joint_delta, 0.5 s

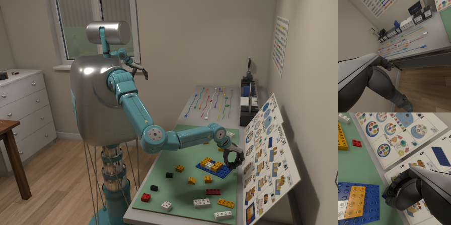R joints 7 55 -2 86 50 -55 12, 463 -515 71, -3 4 -100, 98 -20 -3, 26, tips 15 27 124, 23 68 125, 6 68 125. L joints -52 69 67 130 73 -70 22, 350 446 276, 0 0 -100, -100 0 0, 96, tips 15 12 123, 21 -106 124, 4 -106 125. Torso joints 382. Base. Camera -228 -1336 781, 38 84 -39, 90 -43 -3

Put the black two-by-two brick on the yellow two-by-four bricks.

R548600320549806584216485t503525491i499487496m500487495 L499500498500498502500500 T501 B500500500
